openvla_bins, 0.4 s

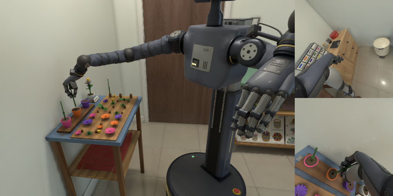R -434 -15 1095, 6 90 43, -98 -2 17, 1, tips 15 39 124, 24 56 125, 6 54 125, -10 41 64, -21 40 58. L 235 45 414, 5 90 43, 85 -26 46, 96, tips 15 12 123, 21 -106 124, 4 -106 125, -13 -107 122, -28 -104 102. Base. Camera 588, -5 -90 -43

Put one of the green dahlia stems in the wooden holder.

127 130 128 128 128 128 1 128 128 128 128 128 128 128 128 128 128 129 129 128 128 128 128 128 128 128 128 128 255 128 128 128 128 128 128 128 128 128 128 128 128 128 128 128 128 128 128
